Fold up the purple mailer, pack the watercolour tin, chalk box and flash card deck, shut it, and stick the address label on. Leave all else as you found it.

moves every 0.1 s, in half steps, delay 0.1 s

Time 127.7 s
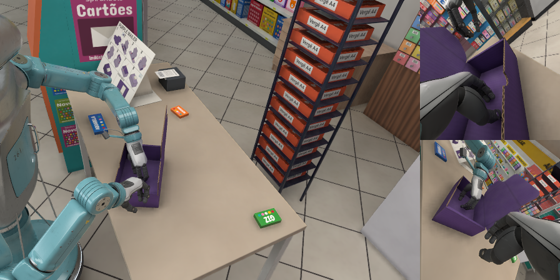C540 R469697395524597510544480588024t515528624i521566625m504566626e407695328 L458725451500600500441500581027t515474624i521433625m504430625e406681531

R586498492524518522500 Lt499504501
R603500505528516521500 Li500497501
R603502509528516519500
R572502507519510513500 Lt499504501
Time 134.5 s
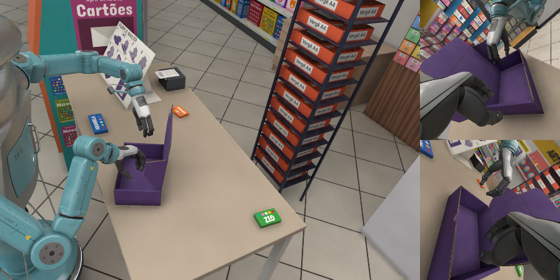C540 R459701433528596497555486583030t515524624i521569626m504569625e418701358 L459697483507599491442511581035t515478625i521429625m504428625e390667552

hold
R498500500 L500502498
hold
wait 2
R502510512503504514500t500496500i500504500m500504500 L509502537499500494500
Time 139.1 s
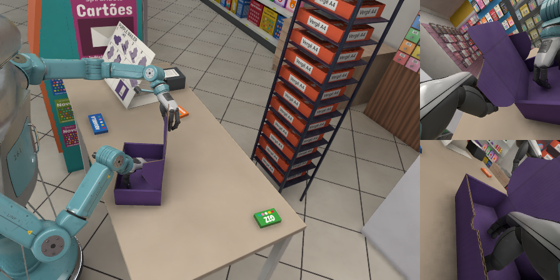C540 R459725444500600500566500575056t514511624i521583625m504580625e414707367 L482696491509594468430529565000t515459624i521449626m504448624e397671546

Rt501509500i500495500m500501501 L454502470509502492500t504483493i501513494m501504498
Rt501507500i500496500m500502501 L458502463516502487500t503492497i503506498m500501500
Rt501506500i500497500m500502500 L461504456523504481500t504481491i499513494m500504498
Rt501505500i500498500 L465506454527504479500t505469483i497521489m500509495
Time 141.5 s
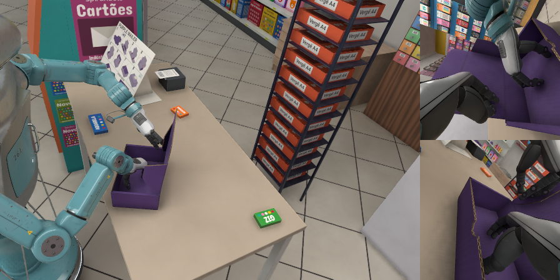C540 R459725443501600500566499575058t513507624i521579625m504581625e414707367 L473697466552585508448525582006t511464621i525444627m502442627e399674543

Rt503507501i500502501 L462460493485476515500t501507501i499491499m500489499
L477452496483474517500t502502501i499491500m501492499
Rt502506500 L484450499481472518500t502500501i498494499m502495499
Ri500503500 L487448498481470518500t502499501i498499498m502498499
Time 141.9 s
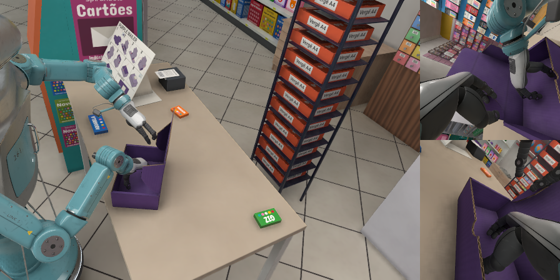C540 R459725443501600501566499575058t513507624i521579625m504581625e414707367 L465688465542591506432527568028t512474623i524432628m502430626e400672543

Rm500501500 L489446498481470516500m503500499
L493442497483472515500t501499501m503501500
Rt503505501 L497436496483472515500i499501500m501503501
L505428495482470514500m499503501
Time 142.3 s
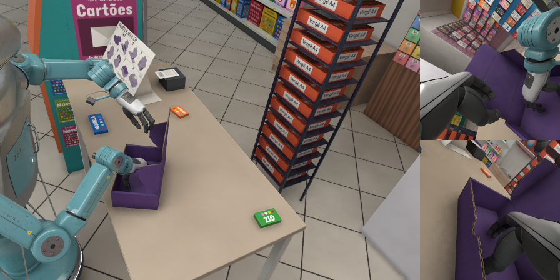C540 R459725443501600501566499575058t512507623i520579625m504581625e413708366 L461676464531595501417526549027t514473624i523433626m506430625e405668539

L513416492481468510500t501499500i499501499e536448467
L521408490481468508500m499502500e536440465
Rt503507501i501502501 L529408491481470506500
Rt503508501i501501501m500500501 L541418492481470506500
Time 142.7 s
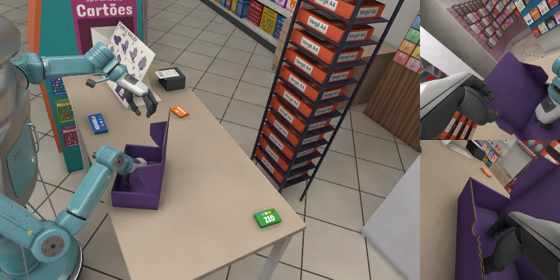C540 R459725443500600500566499575058t513507624i521579625m504581625e414707367 L463660462525597495407525528024t514473624i522434625m504433626e412657532

Rt503508500 L565446498482472503500
Rt503509500 L586476504482474501500
L598496510484476499500
Rt503508500 L594502511486478499500
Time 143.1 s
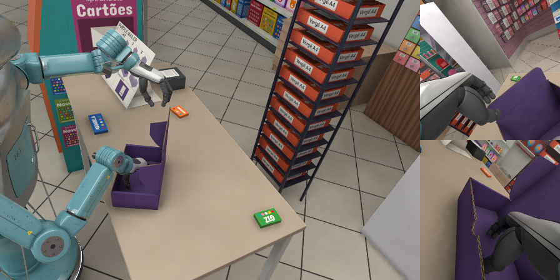C540 R459725443501600501566499575058t513508624i521579625m504581625e414708367 L477648461523596486403524502024t514473624i521434625m504434626e418650524

Rt503507500i500502500 L562504507492486500500
Rt502506500
hold
Rm500501500 L504504501500500498500
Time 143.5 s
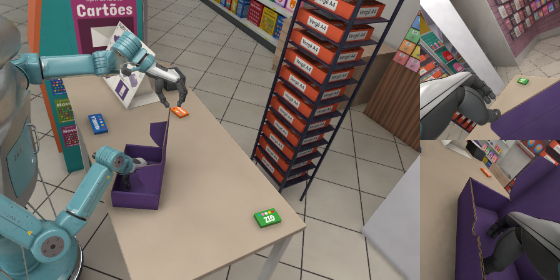C540 R459725443501600501566499575058t513507624i521579625m504581625e413708366 L487648462525595483403524493024t514473624i521434625m504434626e420650519

Ri501503500
Rt503505501 L500510492500504500500t501497501i500504501m500505500
L492520477500510500500
L491532471500512498500t500496500i500504500
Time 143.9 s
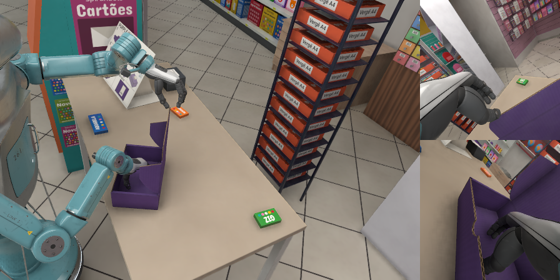C540 R459725443501600500566499575058t513508624i521579625m504581625e414708367 L487649461525595482403524495020t515471624i521435626m504436626e420650519

Rt503507501i500501501m500500501 L492540481500510498500t500496499i500504499m500502499
Rt503509500 L497546493499504496500t500498500i500501500m500500499
Ri500500501m500499500 L500548498499502496500
L502540500i500499500m500499500e492522514
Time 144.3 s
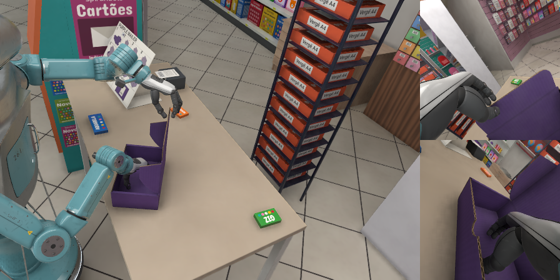C540 R459725443501600501566499575058t513508624i521579625m504581625e414707367 L484657457527595481404527500014t515468624i521439626m504439625e419656520

Rt503508500 Lm500500501
Rt503507500i501501500m500501500 L504508501500500500500
Ri501502500
Rt503506500
hold
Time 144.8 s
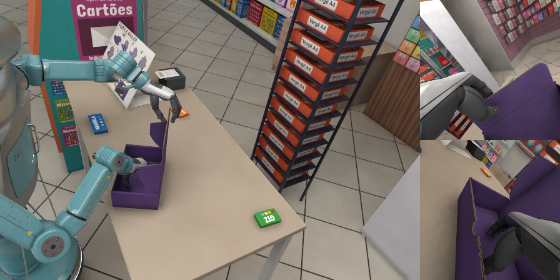C540 R459725443501600501566499575058t513507623i521579625m504581625e414708366 L484660457527594481404528501014t515468625i521438625m504439626e418659522

Ri500502501
Rt502505501m500501501
L505504503
hold
Ri501503500
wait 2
Lt500494500i500505500m500506500
hold
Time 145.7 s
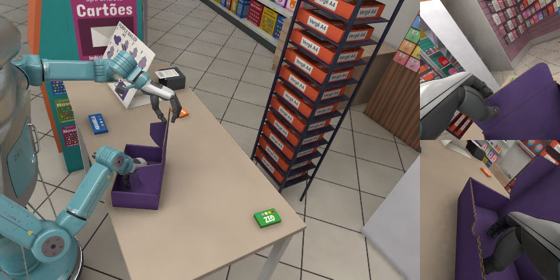C540 R459725443501600501566499575058t513507624i521579625m504581625e414708367 L484660457527594481404528501014t515468625i521438625m504439626e418659522

Rt503506500 Lt500494500i500506500m500506500
Ri500502500 Lt500494500i500506500m500506500
Lt500494500i500506500m500505500
Lt501493497i499505498m500502498
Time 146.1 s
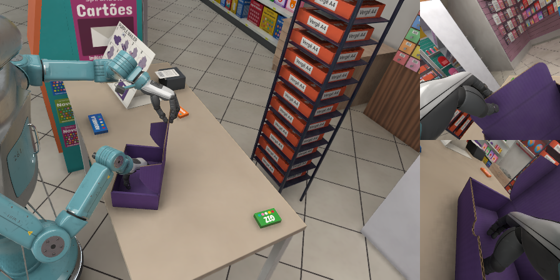C540 R459725443501600501566499575058t513507623i521579625m504581625e414708367 L484660457527594481404528501001t515462625i522445626m504446626e418659522

Lt502479491i498513494m501506496
Rt503505501 Lt504467482i498520489m501510493
Ri501503501 L500502500500500492500t505465480i498522488m501512493
L490502502499498476500t505465481i499523488m500513493
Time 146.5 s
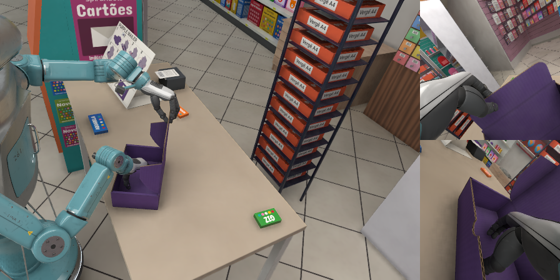C540 R459725443501600500566499575058t513507623i521579625m504581625e414708367 L484661457527594481404528501000t515459624i520446625m505447625e418659522

L482502501499500464500t505466482
Rt502506501 L478502500499500462500
L478504502501500461500t505466481
L478504502501500461500
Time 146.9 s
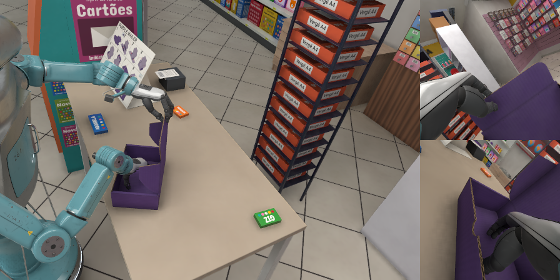C540 R459725443501600501566499575058t513508624i521579625m504581625e414708367 L481661457550585481414551500000t515459624i520447625m501448625e414666527

Ri500502500 L480506502500500459500
Rt503508500i500501500m500499500 L482508501498500460500e471540520
Rt503509500 L484510501498498460500e469542518
Ri500500501 L484512503500498459500
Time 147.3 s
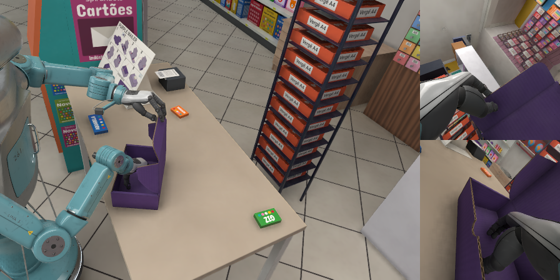C540 R459725443500600500566500575058t513508624i521579625m504581625e414708367 L477661457571568480431572500000t515459624i520446625m501448625e409674532

L486512503500500459500
L488514502500500459500
Rt503507500i500501500 L490516502500500457500
Rm500501500 L490518502500498457500e464548501
